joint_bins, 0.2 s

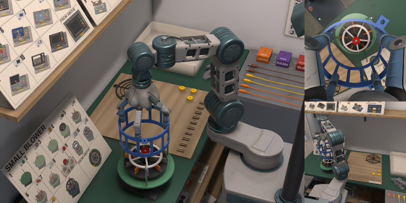R joints 12 -55 -4 94 4 90 32, 448 172 1139, 0 0 -100, 99 14 0, 128, tips 0 -75 159, 73 0 159, 0 73 159, -74 0 159. Torso joints 591. Base. Camera -26 1258 2218, 29 -71 -64, -93 -36 -2

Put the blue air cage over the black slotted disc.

128 126 128 136 117 120 141 255 128 126 127 130 128 127 128 130 127 126 128 127 128 128 128 128
